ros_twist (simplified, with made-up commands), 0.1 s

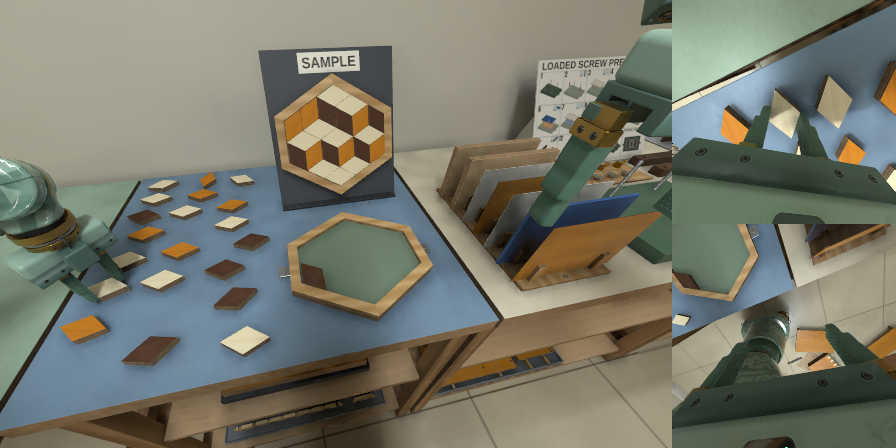R 379 -256 280, 0 0 -100, 0 -100 0, 110. L 518 396 22, -1 1 -100, 88 -48 -2, 37. Base. Camera 222 -6 420, 73 -5 -68, -7 -100 0

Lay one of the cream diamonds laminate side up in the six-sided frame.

right_twist: {linear: {x: 0.000, y: 0.000, z: 0.000}, angular: {x: 0.00, y: 0.00, z: 0.00}}
right_gripper: {position: 0.110}
left_twist: {linear: {x: 0.007, y: -0.033, z: 0.081}, angular: {x: 0.00, y: 0.00, z: 0.00}}
left_gripper: {position: 0.001}
cmd_vel: {linear: {x: 0.000, y: 0.000}, angular: {z: 0.00}}
